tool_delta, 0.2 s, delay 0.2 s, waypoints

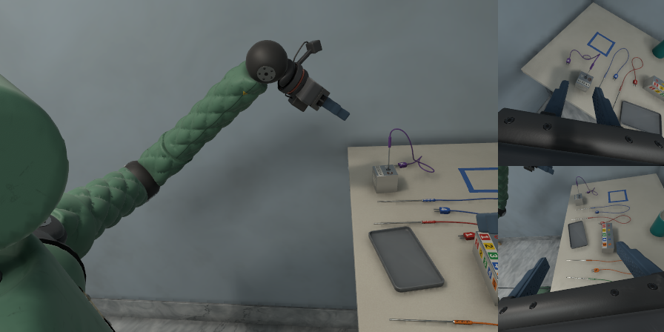R 283 311 384, -4 59 81, 100 -1 5, 110. L 158 392 923, 73 67 15, 22 -2 -98, 40. Camera 608, -6 48 87, 99 12 0

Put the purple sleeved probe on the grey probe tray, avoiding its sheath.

R500501500500500500500 L509536574508491495500
